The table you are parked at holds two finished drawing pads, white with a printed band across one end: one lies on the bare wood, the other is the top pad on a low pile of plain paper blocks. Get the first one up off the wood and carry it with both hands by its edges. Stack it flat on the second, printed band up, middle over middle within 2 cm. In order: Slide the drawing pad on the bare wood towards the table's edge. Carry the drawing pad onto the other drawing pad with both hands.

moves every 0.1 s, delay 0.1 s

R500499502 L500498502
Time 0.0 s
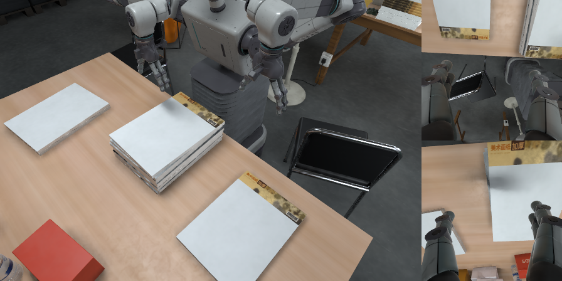C549 R446653460500600500572500430126t500425646i512574647m488574647e406608548 L540630406500600500428500569126t500575645i512426647m488426647e609588472

L498502497498500501500
L494508490495500504500
R500498501 L489515481494501506500
L486520473493501506500
L482526467493501506500
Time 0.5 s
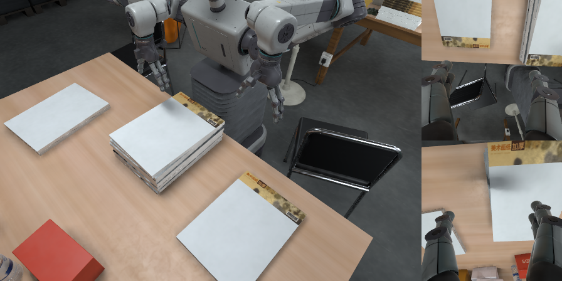C549 R446653460500600500572500430126t500425646i512574647m488574647e406608547 L537635399494600494429500570126t500575645i512426647m488426647e610590470

L480530463493500506500
L479531461493500506500
L478531460493501506500e484508474
L478531460492501506500
L478531460492500506500
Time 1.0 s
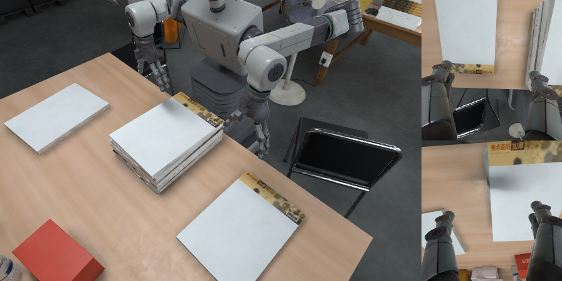C549 R446653460500600500572500431126t500425646i512574647m488574647e406608547 L525653376483597482429501571126t500575645i512426647m488426647e604595456

R500499502 L479531460492500507500
L479531459492501507500
L479531460493501507500
L478531460493501506500e473513475
L478530460492500506500e471512476
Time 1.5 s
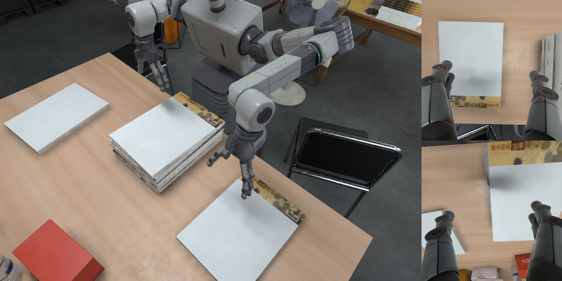C549 R446653460500600500572500431126t500425646i512574647m488574647e406608548 L514669356474592472430501571126t500575645i512426647m488426647e596601445

L478531460492501507500e470515476
L479530460492501507500e469519476
L478532459492500507500
L477531459492500507500
L477531459492501507500
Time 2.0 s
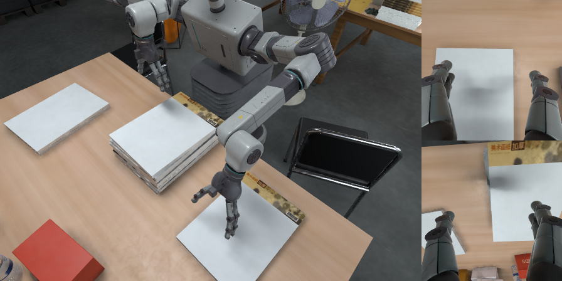C549 R446653460500600500572500431126t500425646i512574647m488574647e406608548 L502686334464585461430503571126t500575645i512426647m488426647e582609434

L479531460492501506500
L479532461492501506500
L479531464492500507500
L482530469492500507500
L486525476492500506500
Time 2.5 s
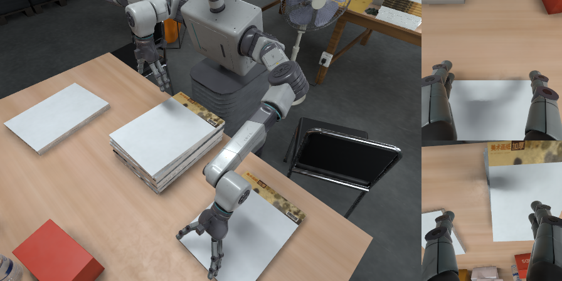C549 R446653460500600500572500431126t500425646i512574647m488574647e406608548 L491703313455575452431504572126t500575645i512426647m488426647e564627424

L490519483493501506500
L494511491494501505500
L499503498
hold
L500497503
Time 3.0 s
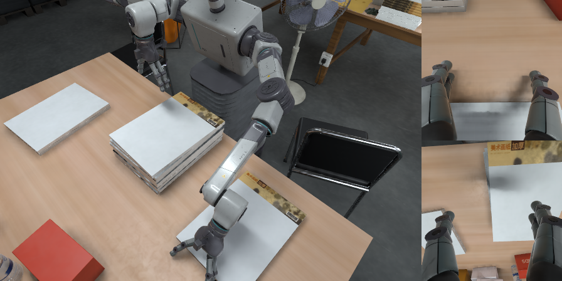C549 R446653460500600500572500431126t500425646i512574647m488574647e406608548 L488711305449567446431505572126t500575645i512426647m488426647e556641421

hold
hold
L500498504
L500500504
L501502505500499500500
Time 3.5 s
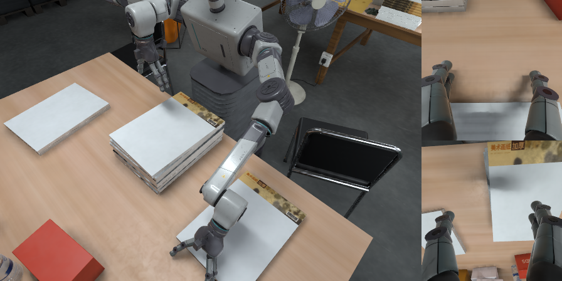C549 R446653460500600500572500430126t500425646i512574647m488574647e406608548 L487711305449567446431506572126t500575645i512426647m488426647e556641421

L501503505
L501502505
L501503505
L501503505
L501503504
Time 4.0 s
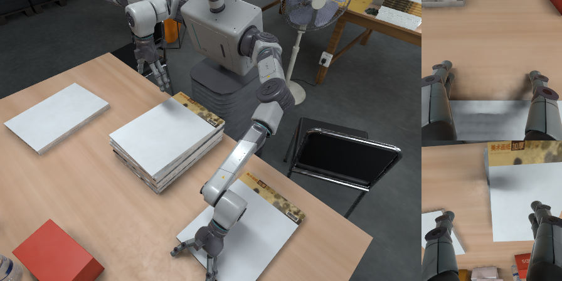C549 R446653460500600500572500431126t500425646i512574647m488574647e406608548 L488714306449567446431505572126t500575645i512426647m488426647e556641421

L501503504
L501503504
L500497503
L500497503
hold
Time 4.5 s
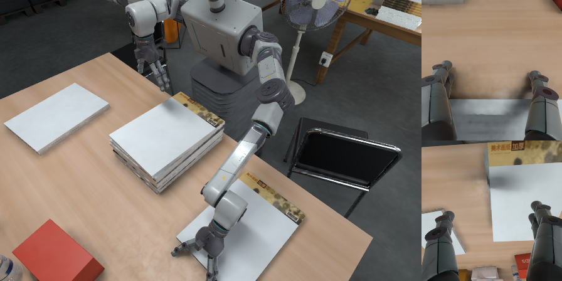C549 R446653460500600500572500431126t500425646i512574647m488574647e406608548 L488715307449567446431505572126t500575645i512426647m488426646e556642421

hold
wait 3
L500497504
hold
hold
Lm500501500
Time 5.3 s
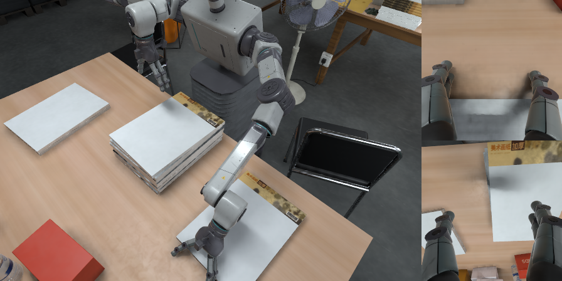C549 R446653460500600500572500431126t500425646i512574647m488574647e406608548 L488715307449567446431505572126t500575645i512426647m488426646e557641421

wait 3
L500496503
L500495505m500500501
L500494506
hold
Lm500500499
Lm500500499
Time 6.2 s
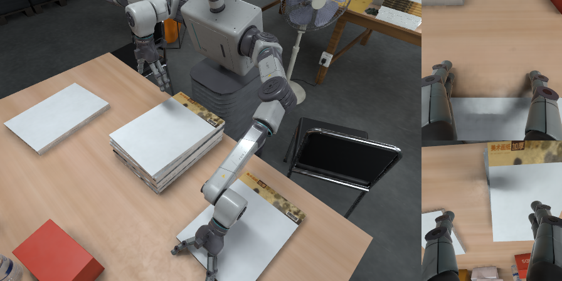C549 R446653460500600500572500431126t500425646i512574647m488574647e406608548 L488714307449567446431505572126t500575645i512426647m488426647e557640421

hold
L503497506501500499500
L509496513503500498500
L515495520504500496500
L520496526506500494500
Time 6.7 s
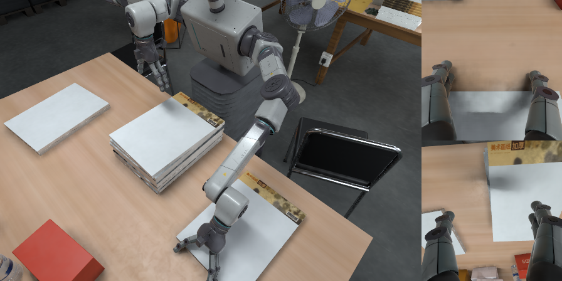C549 R446653460500600500572500431126t500425646i512574647m488574647e406608548 L490714310451570448431505572126t500575645i512426647m488426646e559638422

L522497531508500492500
L527500534509500491500
L528499535510500491500m500500501
L529499536510499491500
L528499536510499491500e513483507
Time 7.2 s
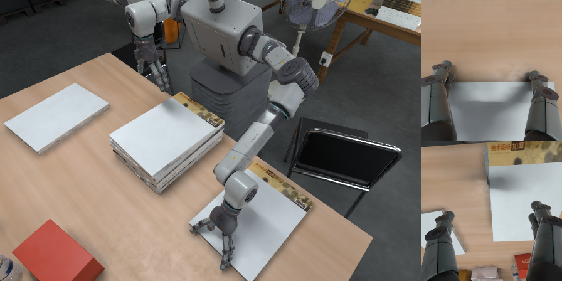C549 R446653460500600500572500431126t500425646i512574647m488574647e406608548 L503714326461583459432504573126t500575646i512426647m488425646e571625425

L528499535510500490500e512485508
L527498535510500490500m500502500
L527498535510500491500
L527498534510499492500
L525498531509499492500
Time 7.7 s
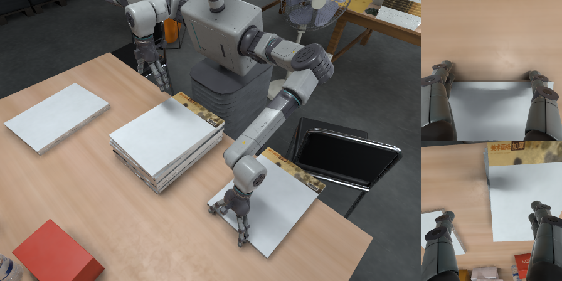C549 R446653460500600500572500431126t500425646i512574647m488574647e406608548 L518714344476594474433503574126t500575646i512426647m488426647e581616430

L521497527508500492500
L517497523506500494500
L511497516504500496500
hold
hold
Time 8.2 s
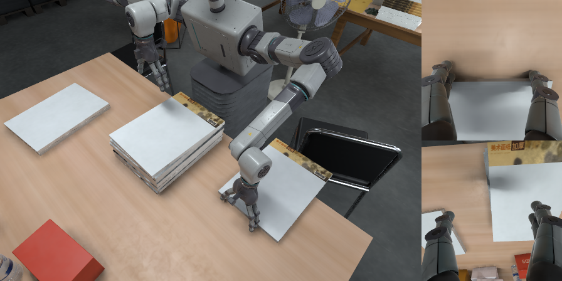C549 R446653460500600500572500431126t500425646i512574647m488574647e406608548 L527715355486598485433502574126t500575646i512426647m488427647e587613434

hold
R501496502e499509494 L501494502
R502487503e497519490 L501486502m500499501e505502499
R502478504499500501500e499521488 L501476502499499501500e510499500
R502471503e505517488 L501469502e509494501
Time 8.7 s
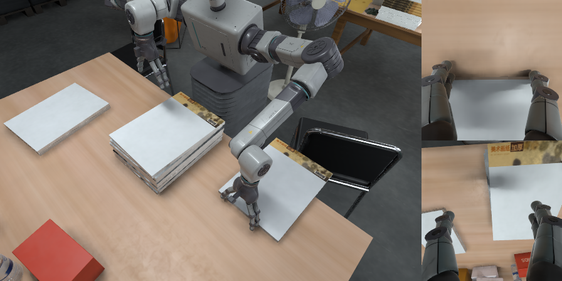C549 R446648460499600500572500431126t500425646i512574647m488574647e405613545 L527710355486598485432502574126t500575646i512426647m488425647e591613435

R501472502e509512489 L501470502499500500500m500501500e502489500
R499479501e510506492 L500478502e495486498
R498485500e511503494 L500484501e492485498
R498485500e512503494 L499484501e491484498
R499489500500500499500e512506495 L500489501501500500500e489486497
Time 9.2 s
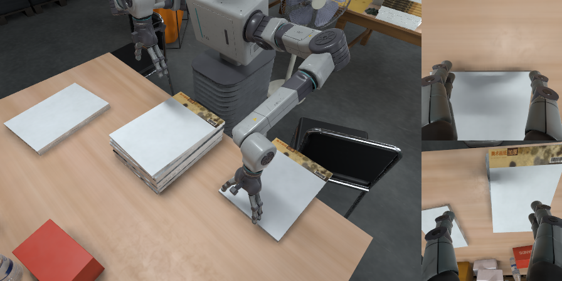C549 R446638460499600500572500430126t500425646i512574647m488574647e408615543 L527699355486598484432502574126t500575646i512426647m488426647e592607435

R499498501e508507496 L500497502
hold
L500501502
R500497501500500500500
R501496502
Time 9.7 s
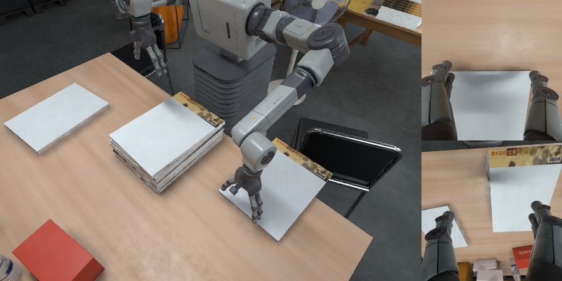C549 R446637460500600500572500430126t500425646i512574647m488574647e411618542 L527699355486598485432501574126t500575646i512426647m488426647e590603435

R504499503499502499500 L503496502499502499500
R512505505496507496500e493497507 L510497503500506499500
R521512506494512492500e488493513 L516498504500511499500
R530516506493515490500e487492516 L521499504500513498500
R536518505493516490500e491496511 L523499504500513498500
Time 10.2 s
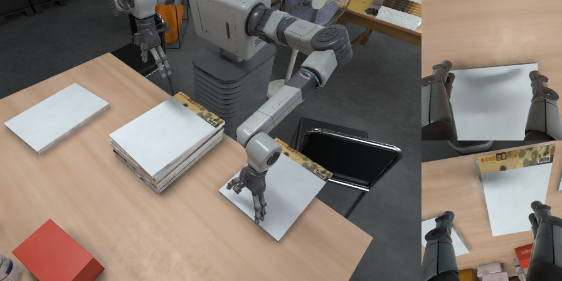C549 R452641461507600494563491423126t500425646i512574647m488574647e408616545 L531699355486598486441503581126t500575646i512426647m488426647e593604436

R541522504494515489500e494506506 L526500504500513498500
R545523503494515488500 L527501504500513498500
R546522501495515487500e501528496 L527499503500513498500
R546521501495515487500e503531494 L527500504500513498500
R546521501496514487500 L526499504500513498500
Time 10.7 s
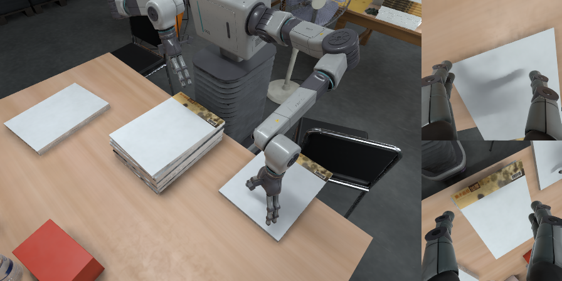C549 R478654461525594478532471410126t500425646i512574647m488574647e405624547 L546700356486599490464504593126t500575646i512426647m488426647e605610440

R546521501496514487500 L526500504500513498500
R547520500496514487500 L527499504500513498500
R546518499497513487500 L526500504500513498500
R547518498497513486500 L526500504500513498500
R546518497497513485500 L527500504500513498500
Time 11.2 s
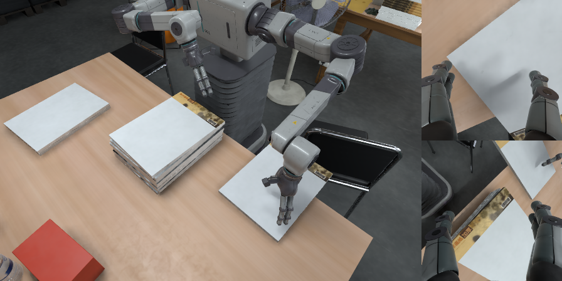C549 R500663460538586467504463407126t500425646i512574647m488574647e409634544 L558701358487599493485505599126t500575646i512426647m488426647e611616443

R545518498498512485500 L527499504500513498500
R544519497499512484500 L527499505500513498500
R542519496499512484500 L526500505501513498500
R539521495499511484500 L526500505501513498500
R537523494499511484500e522538500 L527499505500513498500
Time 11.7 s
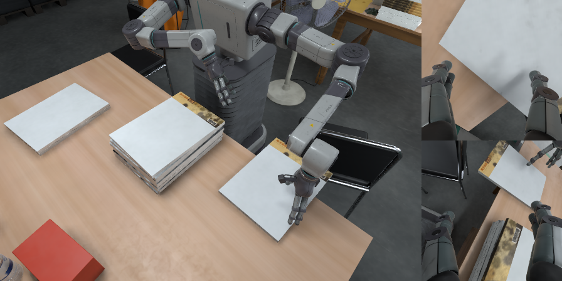C549 R523674457551573455473464411126t500425646i512574647m488574647e417651540 L572702358489599497509504599126t500575646i512426647m488426647e618625447

R534524493499511484500e523539503 L526500505500512498500
R532526492500510483500 L526500505500513498500
R527527491501509482500 L526499505500513498500
R521528491501509482500 L526500505500513498500
R516530490501509482500 L525502505500513498500
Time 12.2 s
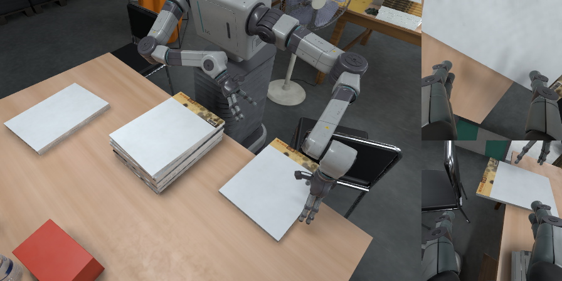C549 R541689451563555445446479418126t500425646i512574647m488574647e433676545 L587703360492600499535503594126t500575646i512426647m488426647e623637453

R511531490501508482500 L524505506500513498500
R507529490501507482500e521530521 L523508506500513498500
R502525490501507482500 L519509505500513498500
R499520491502506482500 L515508505500513498500
R497514493503505482500 L511507505500513498500
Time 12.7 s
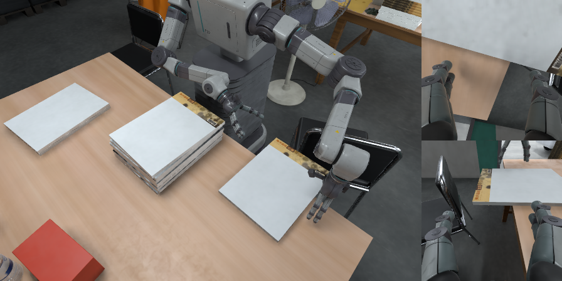C549 R545702446569537438434499425126t500425646i512574647m488574647e442690554 L598707361495600501554502584126t500575646i512426647m488426647e624641455

R497507495502505484500 L508505504500512498500e500493499
R498503498501503490500 Le499492497
hold
hold
hold
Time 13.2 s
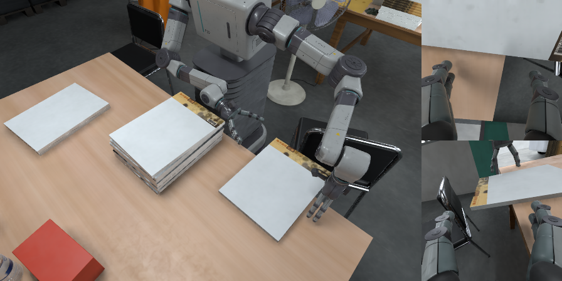C549 R544705443572526436431514429126t500425646i512574647m488574647e446695559 L601710362497600502565501576126t500575646i512426647m488426647e625641455

L500498502
hold
R500497502
hold
R500497502
R500498502
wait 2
R501500500 L499501503
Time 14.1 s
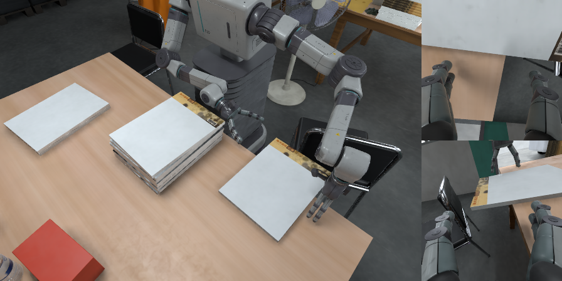C549 R544705444572526436431514429126t500425646i512574647m488574647e446696560 L601710362497600502564501576126t500575646i512426647m488426647e625641455

R502502498 L499508504500501500500
R502504497 L498511505
R502506496 L499510504
R503506496 L494505509
R503506496 L488501516
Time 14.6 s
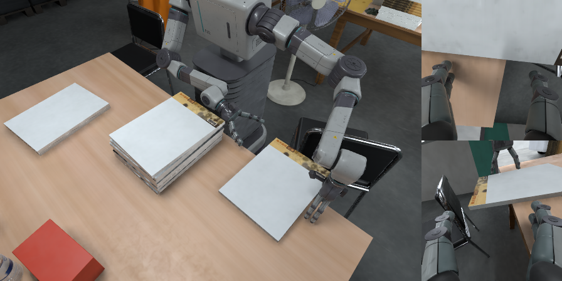C549 R545707442572526436431514429126t500425646i512574647m488574647e447695558 L600714363497600502565500576126t500575646i512426647m488426647e625641455

R503505497 L482499523
R502505497 L479498527
R503502497 L480498526
R505500495 L485498520500500500500
R507498495499500499500 L490498513
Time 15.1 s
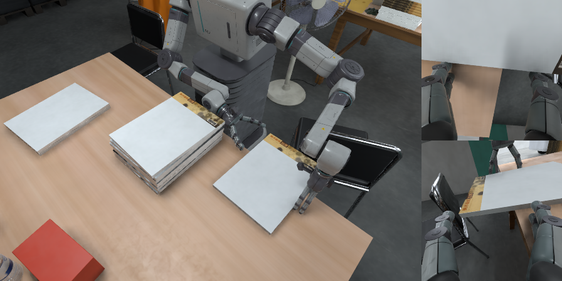C549 R546711440572526436431514429126t500425646i512574647m488574647e449695556 L592715373497600502565501576126t500575646i512426646m488426647e628650463

R507497496499499499500 L493498508
R507497497499497499500 L495498506
R508496496499496499500 L494498507501500501500
R510495495498496498500m500496502 L493499508
R513495495498494498500m500492504 L492499509i500502501
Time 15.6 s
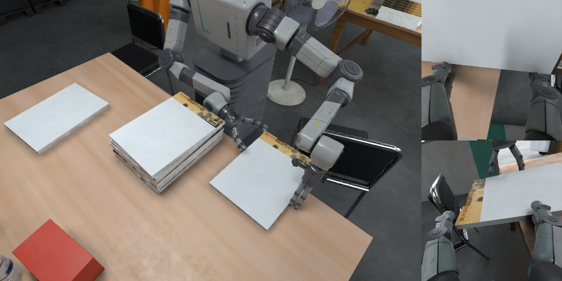C549 R548711437573525436432514428126t500425646i512574647m488581643e450693554 L589715376497600501563501578126t500574646i512424646m488426647e629651464

R514494497m500487506 L492498509t500502499i500503501
R513494498498493497500m500481509 L492498508502505502500i500505502
Rm500478510 Lt500503499i500506503
Rm500474511 Lt500504499i500507503
Rm500472512 Li500508503
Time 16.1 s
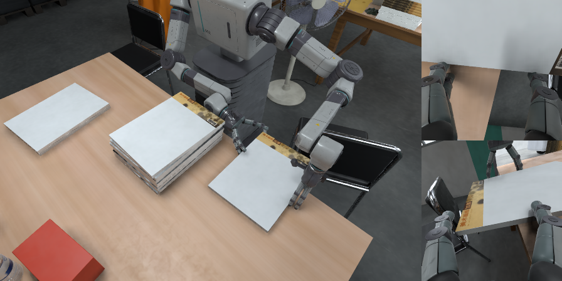C549 R548711436572524435431517430126t500425645i512574647m488588640e453694554 L588715377497600503561500579126t500573646i512422645m488426647e629651464

R515492501m500469512 L493497508t500504498i500508503
R516489501m500467512 L492495509t500504498i500508503
R518483501m500466511 L492491509i500509503
R518475501m500464511 L492486508t500504498e501496500
R520468502m500463511 L493481508t500504498i500509503e501495499
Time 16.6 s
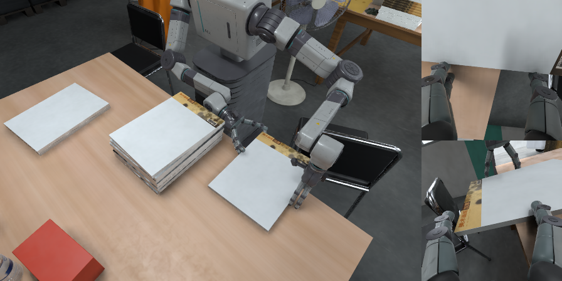C549 R547711435571526435430519431126t500425645i512574647m488584642e453695555 L588714377497600502560500580126t500574646i512424646m488426647e629652465

R520462501m500461511 L493478508e500496498
R520466501m500460511 L493482508i500508503e500496498
R518473499m500458511 L493490507i500507502
R518480499m500456511 L493496507t500501499
Rm500455511
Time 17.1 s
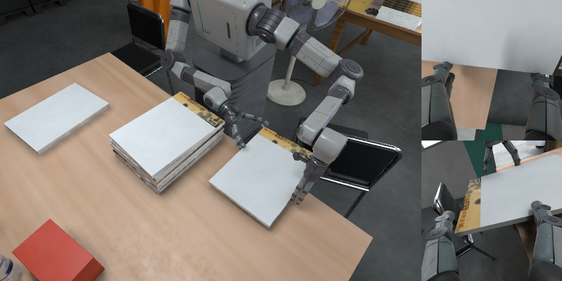C549 R547704436571527435430522432126t500425646i512574647m488581643e453694554 L588707377497600502561500579126t500578644i512427647m488426647e629650464

Rm500455511 Lt500499500
R518476500489490503500m500454510e481469469 L491493509t500499501i500506502
R519467503489490504500m500454509e482471471 L488486510501506503500t500498501
R518457505490490504500e483472472 L486477510502506504500i500505502
R516450506490490503500m500454508e482473473 L484470511502506504500t500498501
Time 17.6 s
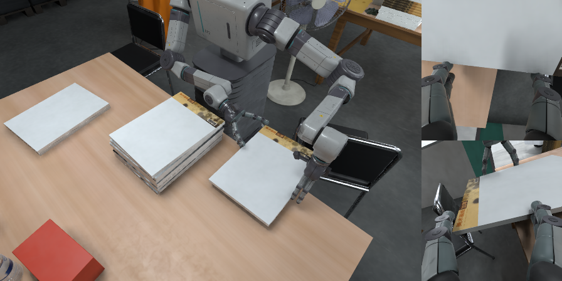C549 R547701437570528434429522433126t500425646i512574647m488577645e452694555 L588704377497600503562500578126t500577644i512427647m488426647e629650464

R514445506490490503500e480471472 L483463513502506504500t500497502
R511444506491491503500m500453508e479470471 L481459514502505504500
R508443506491490503500e476468471 L479456515t500496502i500504502
R503447507e472467473 L477456517
R495453509m500452508 L470459520
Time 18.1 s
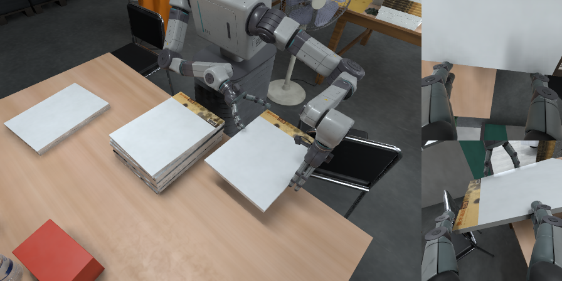C549 R545680441567531432426519436126t500425646i512574647m488577645e449692552 L583687380494600505565500576126t500577645i512427647m488426647e629648462

R486463510 L462466521t500496501
R478473510m500451508 L455476522
R474483509 L451485522501502502500i500504501
R471489509e451471504 L448492522
R471492509492488501500e451469506 L448495521t500495502
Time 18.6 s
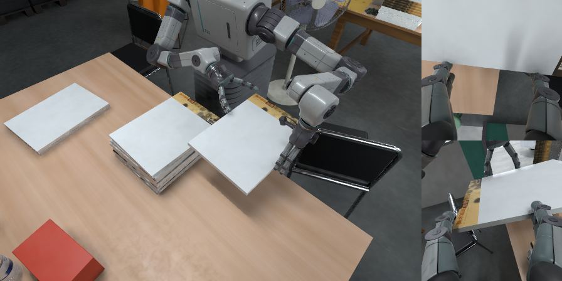C549 R529667448567531432426519436126t500425646i512574647m488577645e434687556 L568674387494600505566500575126t500576645i512426647m488426647e627643458

R470492508e454469509 L448496522
R469492508 L447496522i500504501
R469491508 L448495522
R470491507 L449495523
R469492506492489501500 L448496523501500503500t500494502
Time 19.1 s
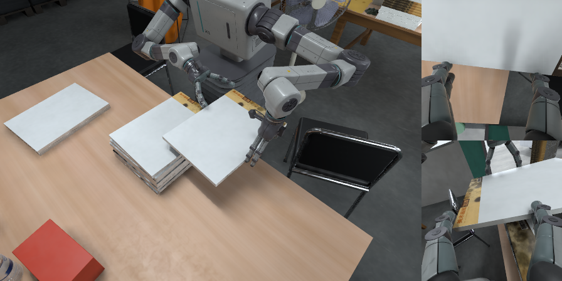C549 R507667455568531433427519435126t500425646i512574647m488578645e415681569 L545674393495600506567499575126t500576645i512426647m488426647e622631451

R468491506 L447496523
R466490505m500449508 L447496523t500494503
R466489504 L447495523e471464485
R465490503 L447495523t500493503
R465491502e487479510 L447495523500499504500i500503501
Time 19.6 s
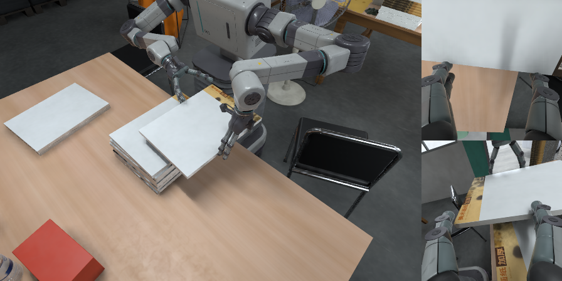C549 R485667463570529435429517432126t500425646i512574647m488580644e399669585 L522674400495600506567499574126t500576645i512426647m488426647e611612443

R464494501497492500500 L447495523
R465495502 L447495523
R470502503 L450499522i500505502
R478507504 L456503520
R491512503 L466506517
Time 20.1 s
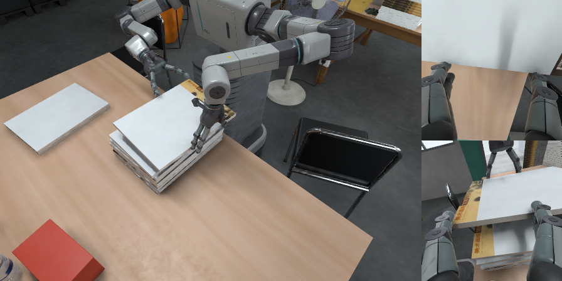C549 R461666468568529432427512433126t500425646i512574647m488576646e393661600 L500675407494600506565499576126t500574646i512424646m488426647e593598438

R502513500 L477507513i500507503
R511510497 L485505510t500496501
R515505496m500454507 Lt500497501
R517500496 Li500507503
L491493509
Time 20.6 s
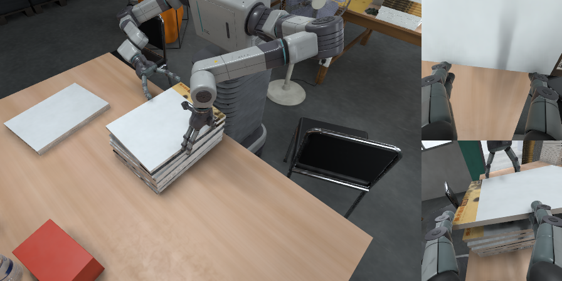C549 R453672470568529433427514433126t500425646i512574647m488574646e394663605 L493680409494600507565499576126t500574646i512425646m488426647e585596436

Li500507502
Rm500456507 Li500507502
hold
R517499495497489499500 L490494509e494501498
R517501495 L490495509499501502500
R517504495497489498500 L490495509
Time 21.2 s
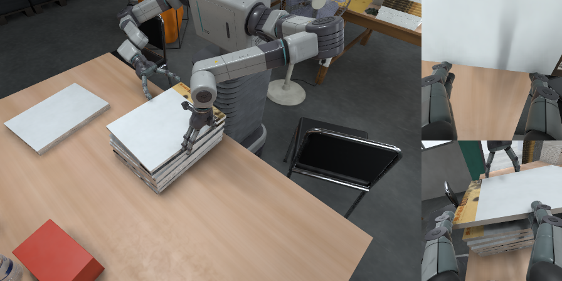C549 R453672470568529433427514433126t500425646i512574647m488574647e394663605 L493681409494600506565499576126t500575646i512426646m488426647e586597435

R516504496496489498500 L490495509499501502500
R516504496496489498500m500456507 L490496509498501502500t500496501
R516504496 L490496509
R516504495497489498500 L490495509499501502500
R516504495496489498500 L490496509499501502500
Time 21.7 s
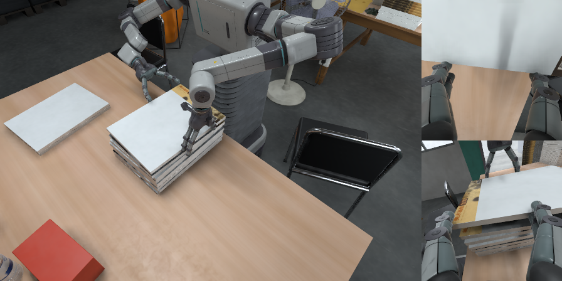C549 R452675471568527432428513432126t500425646i512574647m488574647e395665606 L492682409495600504565500576126t500575645i512426647m488426647e585597435

R517503495 L490496509t500496502
R517503496497489498500m500457507 L490496509499502502500
R517503496497489498500 L490496509498502502500
R516503495496489498500 L490497509
R516503495m500457506 L490498509499501502500
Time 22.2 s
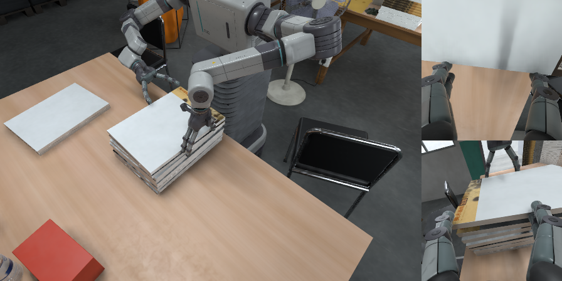C549 R452679471569525432428514432126t500425646i512574647m488574647e396667606 L492683410497600502565500576126t500575645i512426647m488426647e584596435

R517503495 L490500509
R518503495 L491501508
R518503495e506510477 L491500508
R501498501500500500500e501501498 L501498501500500500500i500507503
hold
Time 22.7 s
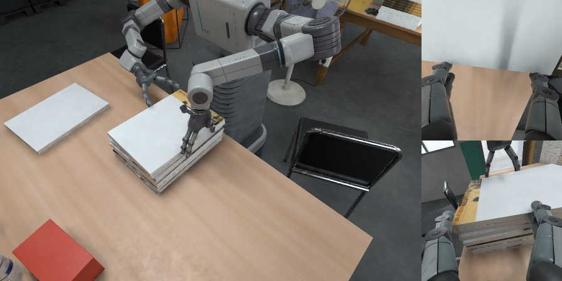C549 R451682471569524432428513432126t500425646i512574647m488574647e397668606 L492685409497600501565501576126t500575645i512426646m488426647e583597435

Rm500470503 Li500506502
Rm500490501 L498499502i500501500
R507500499m500497501 Li500500499
Rm500503501 Lt500498501i500499500
Rm500509500 Li500498500
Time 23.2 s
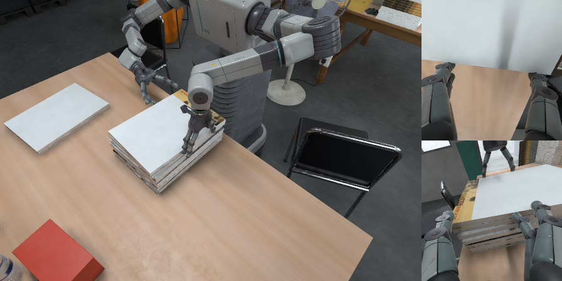C549 R450681471567525430426513434118t500425646i512574647m488546653e397668608 L493685409498600501565501576126t500573646i512430648m488426647e583597435

R504500502m500514498 L500498500t500499500i500498499
R498500506m500518497 L503498496i500498499
R490498510m500519495 L507498492t500501500i500498499
R485496516m500515495 L511496490t500502499i500498499
R484493521m500510496 L514489489t500502499
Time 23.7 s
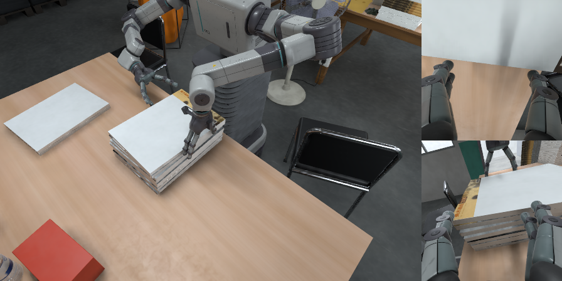C549 R448681473568524431427513433126t500425646i512574647m488563651e397668610 L494685407497600502565501576126t500573646i512428647m488426647e584597435

R483488526 L516481487
R482482527m500503499 L518471488
R485478527 L519463492t500501500
R490478523 L517462496
R496482517 L513469500
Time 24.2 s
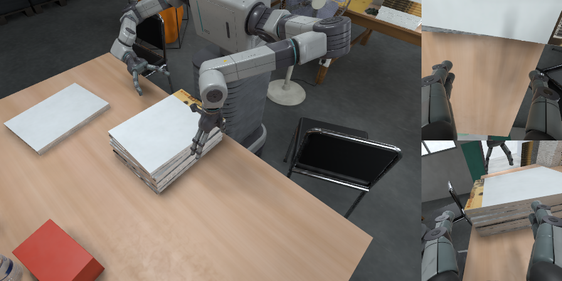C549 R439673487569524431428513432126t500425645i512574647m488574647e396661625 L503672401496600501565501576126t500575645i512426646m488426647e594597438

R498488510 L508480501
L503490501
R500498502
hold
hold
